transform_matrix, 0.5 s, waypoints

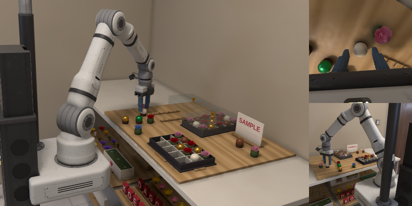R 488 284 836, 0 0 -100, 87 50 0, 50. Base. Camera -265 -1177 1404, 46 83 -31, 88 -47 6
matrix: -0.499 0.866 0.003 0.488 0.866 0.499 0.003 0.284 0.001 0.004 -1.000 0.836; gripper: 0.050
base: 0.000 0.000 0.000

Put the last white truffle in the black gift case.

matrix: -0.499 0.866 0.003 0.488 0.866 0.499 0.003 0.284 0.001 0.005 -1.000 0.830; gripper: 0.028
